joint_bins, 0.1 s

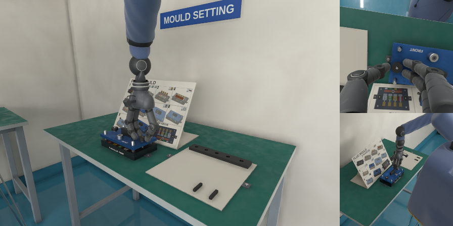R joints 100 39 -118 116 -68 -1 52, 661 -193 860, -1 1 -100, -38 93 1, 31, tips 0 -27 177, 15 26 178, -15 26 178. Torso joints 713. Base. Camera 378 -854 1136, 51 82 -26, 85 -53 -1

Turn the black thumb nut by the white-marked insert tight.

131 127 124 128 131 129 91 51 128 128 128 128 128 128 128 128 128 128 128 128 128
